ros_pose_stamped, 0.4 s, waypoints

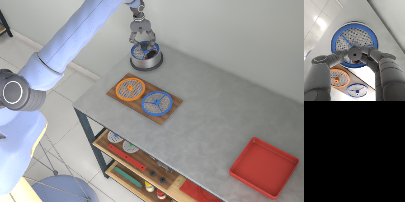R 810 -403 115, 0 0 -100, 39 -92 0, 31, tips 0 -28 176, 15 25 177, -15 25 177. Base. Camera -594 -1149 1458, 58 31 -75, 35 -93 -12
pose: {position: {x: 0.8099, y: -0.4028, z: 0.1148}, orientation: {x: -0.980, y: -0.199, z: -0.002, w: 0.001}}
gripper: {position: 0.0306}
thumb: {thumb_x: 0.0000, thumb_y: -0.0277, thumb_z: 0.1762}
index: {index_x: 0.0152, index_y: 0.0254, index_z: 0.1774}
middle: {middle_x: -0.0152, middle_y: 0.0254, middle_z: 0.1774}
base: {forward: 0.0000, left: 0.0000, turn_left: 0.000}

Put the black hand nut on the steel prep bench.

pose: {position: {x: 0.8089, y: -0.4058, z: 0.1380}, orientation: {x: -0.981, y: -0.195, z: -0.001, w: 0.000}}
gripper: {position: 0.0159}
thumb: {thumb_x: 0.0000, thumb_y: -0.0104, thumb_z: 0.1704}
index: {index_x: 0.0152, index_y: 0.0153, index_z: 0.1743}
middle: {middle_x: -0.0152, middle_y: 0.0132, middle_z: 0.1733}
